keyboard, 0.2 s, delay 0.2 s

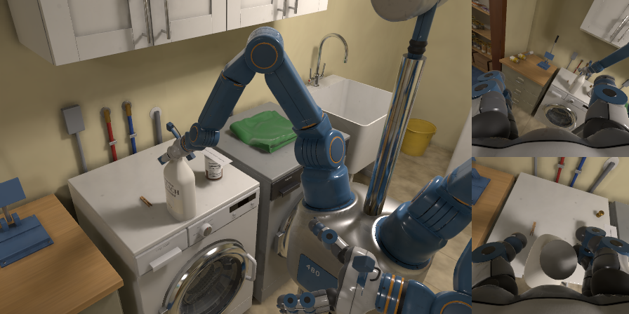R -206 673 1084, -56 62 55, 62 -13 77, 63, tips 0 -43 116, 15 42 117, -15 43 117. L 123 477 423, -88 7 48, 41 -42 81, 115, tips 0 72 116, 15 -71 117, -15 -71 117. Camera 932, 1 54 84, 100 -2 0

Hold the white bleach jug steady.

R> d6 r12 w6 L> a9 f9 w15 k1 e1 thumb 0 -4 0 index 0 4 0 middle 0 4 0
